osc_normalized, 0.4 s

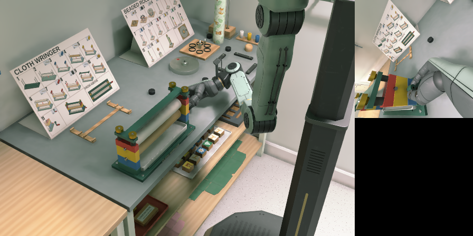R 423 -108 75, 10 98 -14, 87 -16 -46, 5, tips 19 39 148, 21 72 150, 8 54 76, -13 51 67. Base. Camera -129 1196 1119, 32 -72 -62, -91 -41 0

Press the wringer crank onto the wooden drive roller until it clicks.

[-0.013, -0.064, -0.001, 0.000, 0.000, 0.000, 1.00, 0.010, 0.006, -0.006, 0.000, 0.000, 0.000, 0.000, 0.000, 0.000, 0.000, 0.000, 0.000, 0.000, 0.000, 0.002]
